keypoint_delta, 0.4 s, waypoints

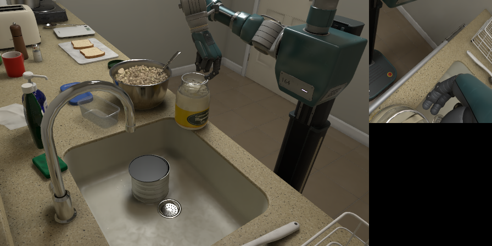R 94 431 941, -17 97 16, 72 23 -66, 29, tips 15 23 124, 24 67 125, 6 68 125, -9 40 65, -21 39 59. Camera 824, 4 56 82, 100 -7 0

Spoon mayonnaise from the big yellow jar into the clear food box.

R505511502494498506500502501t500501500i500502500m500501500r500500501l500500501
